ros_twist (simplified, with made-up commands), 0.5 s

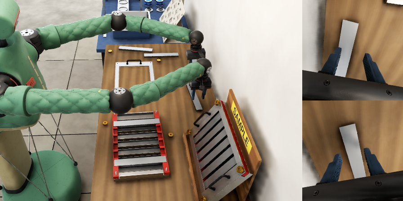R 1030 58 59, 0 0 -100, -99 -15 0, 47. L 1049 352 62, 10 1 -100, -99 -6 -10, 47. Base. Camera 746 -1233 1154, 1 75 -66, 100 0 2

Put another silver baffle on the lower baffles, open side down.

right_twist: {linear: {x: -0.003, y: 0.014, z: -0.062}, angular: {x: 0.00, y: 0.00, z: 0.00}}
right_gripper: {position: 0.047}
left_twist: {linear: {x: 0.000, y: 0.000, z: 0.000}, angular: {x: 0.00, y: 0.00, z: 0.00}}
left_gripper: {position: 0.047}
cmd_vel: {linear: {x: 0.000, y: 0.000}, angular: {z: 0.000}}
